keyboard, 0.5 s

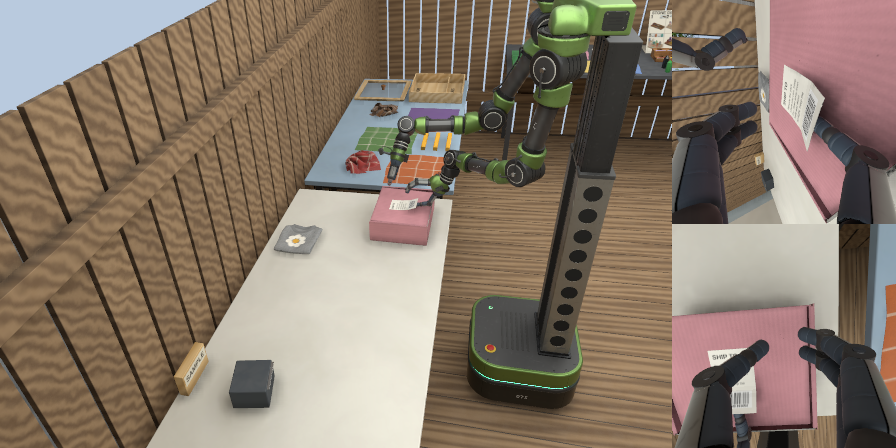R 160 1137 1985, -24 97 6, 24 0 97, 32, tips 0 -25 145, 12 23 146, -12 24 147. L 242 1160 1865, -89 46 5, 45 88 -13, 60, tips 0 39 146, 12 -38 147, -12 -37 147. Base. Camera 1299, -4 56 82, 100 7 0

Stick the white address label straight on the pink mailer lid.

R> a2 f15 s52 k1 l6 L> x1 thumb 0 -1 -1
